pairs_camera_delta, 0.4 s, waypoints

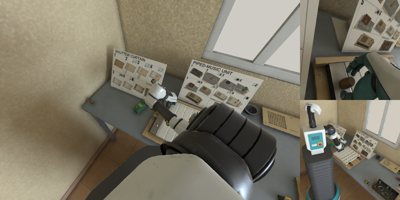R 133 21 857, 0 58 81, 93 -29 20, 42, tips 14 18 124, 24 75 125, 6 75 125, -10 40 65, -21 39 59. Base. Head -42 54. Camera 1542, 0 -58 -81

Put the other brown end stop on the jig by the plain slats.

position x=-10 y=-29 z=-41 rotation rx=+3.9 ry=-13.4 rz=-18.5 grip=+1 thumb thumb_x=+0 thumb_y=+0 thumb_z=+0 index index_x=+0 index_y=-1 index_z=+0 middle middle_x=+0 middle_y=+1 middle_z=+0 ring ring_x=+0 ring_y=+0 ring_z=+0 little little_x=+0 little_y=+0 little_z=+0 | base forward=+0 left=+0 turn_left=+0.0
